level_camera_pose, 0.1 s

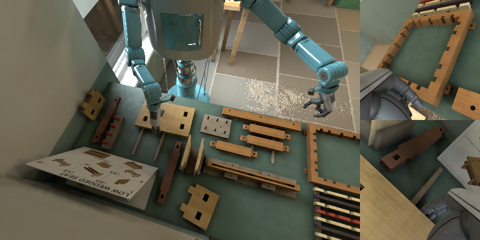R -145 817 391, 7 95 30, -24 31 -92, 96, tips 15 -12 123, 21 106 124, 4 106 125. L 599 752 402, -15 98 14, -71 -21 67, 29, tips 15 -17 124, 15 -77 125, 6 -43 75. Base. Camera 860, -4 90 44, 100 5 0
R464704348507595530476531408096t500500500i500500500m500500500 L650688351485598514429479567029t500500500i500500500m500500500 B500500500

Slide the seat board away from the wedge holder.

R465705352507595530477531408096 Li500499500
